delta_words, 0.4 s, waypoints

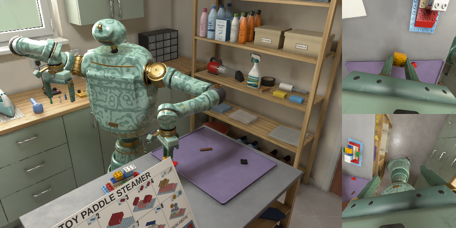R -487 498 1151, 0 100 0, -94 0 35, 110. L -21 716 996, -1 100 0, -45 -1 89, 31. Base. Camera 838, 0 45 89, 100 1 0

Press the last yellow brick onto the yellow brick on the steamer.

R right 0 tipaway 0 L left 144 up 5 near 34 ccw 6 close 10 B500500500
